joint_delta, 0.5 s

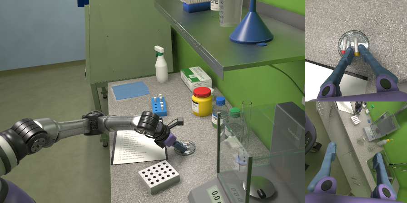R joints 81 34 -31 121 -75 83 -18, 355 -62 332, 13 83 -54, 92 10 38, 100. L joints -22 63 37 109 -145 91 60, 377 681 21, 28 55 -79, 89 -45 0, 13. Torso joints 197. Camera 909 -118 747, -56 68 -47, 80 59 -9

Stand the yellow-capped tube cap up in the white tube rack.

R500500500499500500500500 L501501498498502500500497
